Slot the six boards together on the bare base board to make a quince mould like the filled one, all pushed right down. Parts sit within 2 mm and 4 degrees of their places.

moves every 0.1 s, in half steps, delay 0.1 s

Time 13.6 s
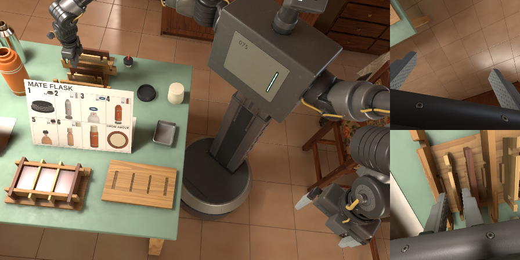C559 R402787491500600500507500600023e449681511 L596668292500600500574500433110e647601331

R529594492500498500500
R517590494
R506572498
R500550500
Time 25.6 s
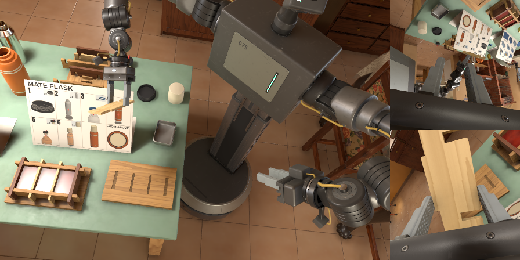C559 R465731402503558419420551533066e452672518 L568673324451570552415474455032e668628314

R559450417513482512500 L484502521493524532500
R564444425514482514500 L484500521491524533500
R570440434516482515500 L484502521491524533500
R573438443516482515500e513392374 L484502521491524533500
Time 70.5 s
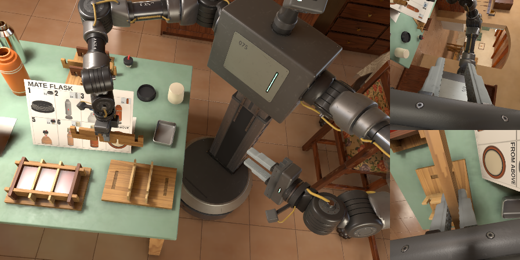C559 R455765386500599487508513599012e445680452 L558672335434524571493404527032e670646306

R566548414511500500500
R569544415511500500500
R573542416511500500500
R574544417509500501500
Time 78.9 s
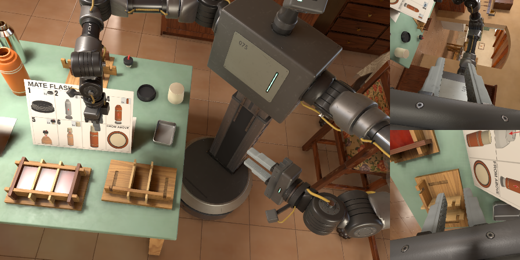C559 R443756401501599484508516598027e442673471 L558672335434524571493404527032e670646306

R447460600493500498500
R448464602493500498500
R452472607493500498500
R453478611494500500500
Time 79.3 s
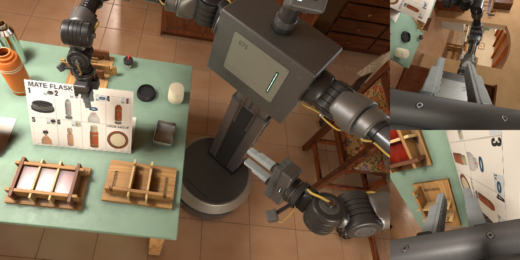C559 R434749418502598479507520598027e443672488 L558672335434524571493404527032e670646306

R457486614494500500500
R460496613496500500500
R464506616497500499500
R466516615
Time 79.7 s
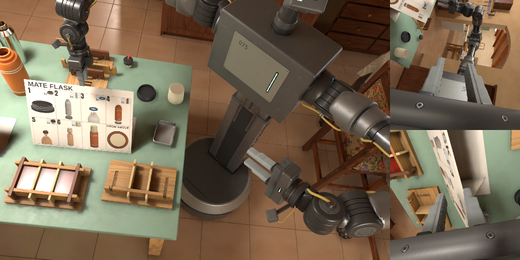C559 R425747443503597475508525597027e450673514 L558672335434524571493404527032e670646306

R468528616
R471538613
R475546611504500500500
R477552611507498502500
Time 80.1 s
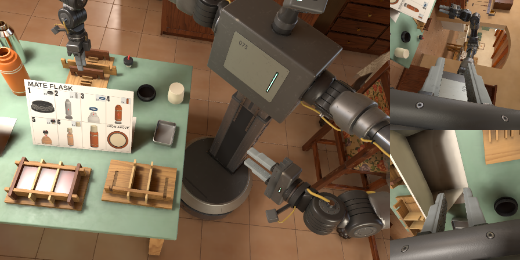C559 R419753463503597475507524597027e455675524 L558672335434524571493404527032e670646306

R478558608510498503500
R482562607511500502500
R483566604518500502500
R483568604522500502500
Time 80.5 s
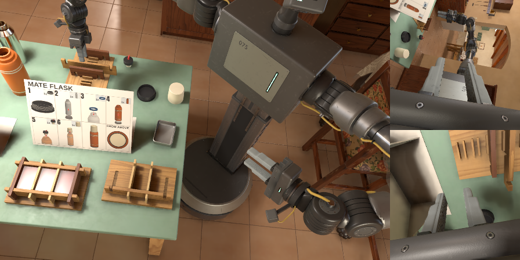C559 R415764484502598482507518598027e459677531 L558672335434524571493404527032e670646306

R483572600525500504500
R485574597523500504500
R488568583516500503500
R489560570511500502500
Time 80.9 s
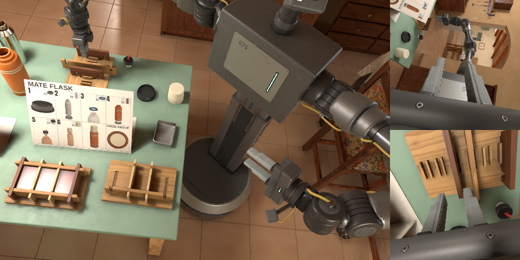C559 R412778503501600497506503600027e459679531 L558672335434524571493404527032e670646306

R494546547
R496534529
R498522518
R500512511
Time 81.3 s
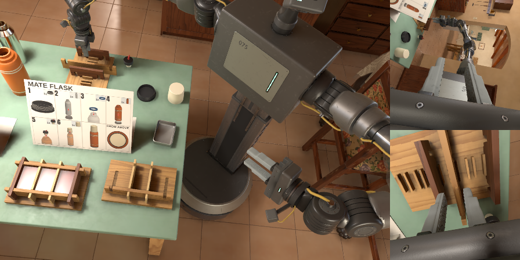C559 R411787512500600500506500600027e458682529 L558672335434524571493404527032e670646306

hold
hold
R500500500
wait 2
R498518494
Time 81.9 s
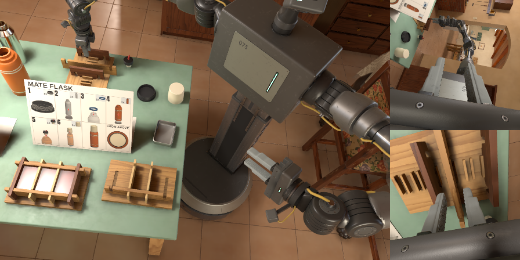C559 R411788513500600500506500600027e458682529 L558672335434524571493404527032e670646306

R496544489e480512469
R493572488e474526452
R494588489e474544448
R499588496e483550453
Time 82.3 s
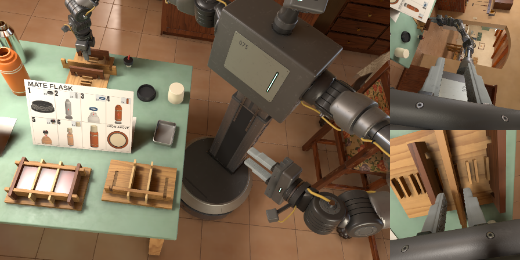C559 R410798511500600500506500600027e454687521 L559672335434524571493404527032e670646306

R502574499
R501552502
R503534501
R500518500
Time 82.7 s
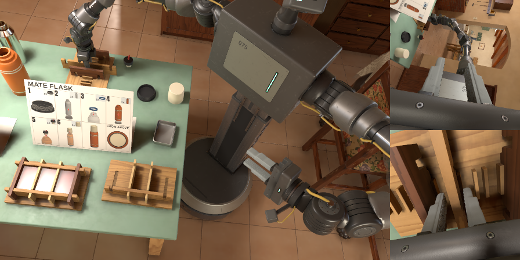C559 R410811511500600500506500600027e452695515 L558672335434524571493404527032e670646306

R499508498
hold
R500500500500500500473
hold
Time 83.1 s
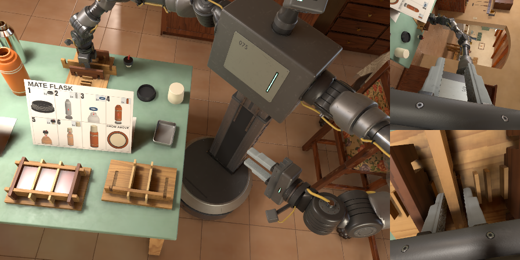C559 R410813510500600500506500600027e452696514 L558672335434524571493404527032e670646306

hold
hold
hold
hold
R500468500
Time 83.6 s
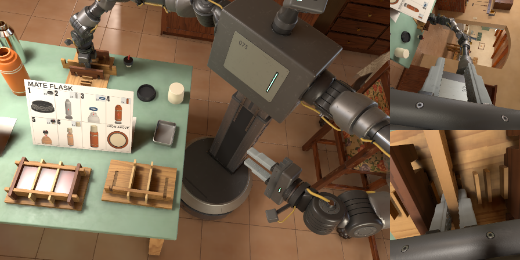C559 R410813511500600500506500600012e452696514 L558672335434524571493404527032e670646306

R500436500
R500402500
R505390496
R512386481498500501500
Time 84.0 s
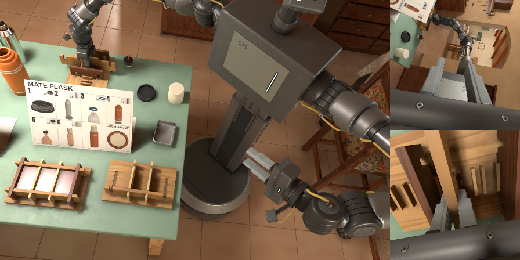C559 R410803510500600500506500600012e454688520 L558672335434524571493404527032e670646306

R524390461496500500500
R534402441491500499500
R538410429485500499500
R543416420481500501500
